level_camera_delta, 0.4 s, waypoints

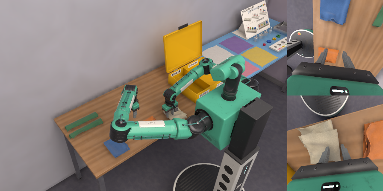R 175 1487 1419, 5 100 4, -82 6 -57, 38. L -94 1325 1278, 0 100 1, -60 -1 80, 50. Base. Camera 1519, -1 67 74, 100 1 0

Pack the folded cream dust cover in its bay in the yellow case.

R501512501500501500497 L500500500
